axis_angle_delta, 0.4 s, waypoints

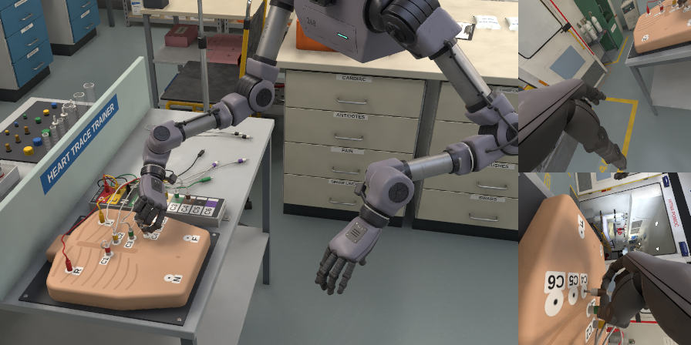R 614 -68 85, 69 15 -71, -1 98 19, 1, tips 14 34 108, 22 55 110, 5 45 63, -12 43 56, -28 40 51. L 329 383 140, 0 0 -100, -100 0 0, 96, tips 15 12 123, 26 -105 124, 5 -106 125, -16 -106 122, -40 -102 103. Base. Camera 1007 1070 1044, -46 -69 -56, -83 56 -1

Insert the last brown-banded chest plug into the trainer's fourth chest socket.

right position: -1.2 -0.3 -0.1; rotation: -0.14 0.99 0.00 1.7; gripper: 0.0; thumb: 0.2 1.0 -0.4; index: -0.1 -0.9 -0.5; middle: 0.0 0.0 0.1; ring: 0.0 0.0 0.0; little: 0.0 -0.1 0.1
left position: 0.0 0.0 -0.1
base: 0.0 0.0 0.0
